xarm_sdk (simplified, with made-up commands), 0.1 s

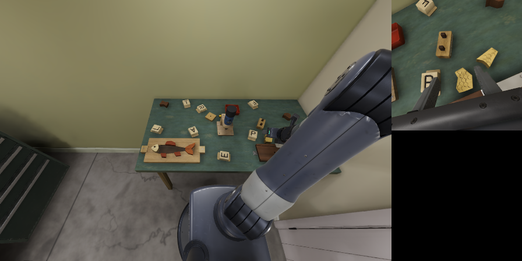R 424 -253 72, 60 -9 -79, -18 -98 -2, 66. Base. Camera 13 152 673, 58 -1 -81, -1 -100 0
arm.set_servo_cartesian([424.3, -253.1, 72.3, -178.6, -37.4, -11.3])
arm.set_gripper_position(511)
base.move(0.0, 0.0, 0.0)

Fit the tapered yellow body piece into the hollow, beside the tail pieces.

arm.set_servo_cartesian([438.9, -309.8, 67.8, -179.6, -38.5, -7.2])
